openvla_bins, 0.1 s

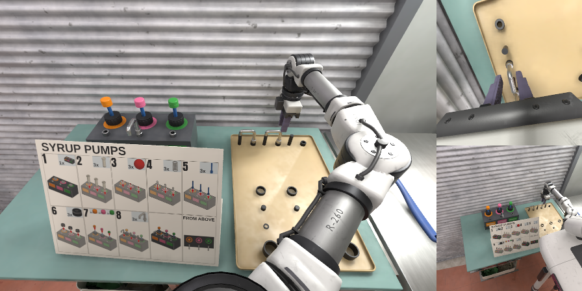R 241 -74 753, 0 72 69, -1 69 -72, 28. Base. Camera 567, 0 -72 -69

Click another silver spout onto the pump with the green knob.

128 134 134 128 128 128 65 128 128 128
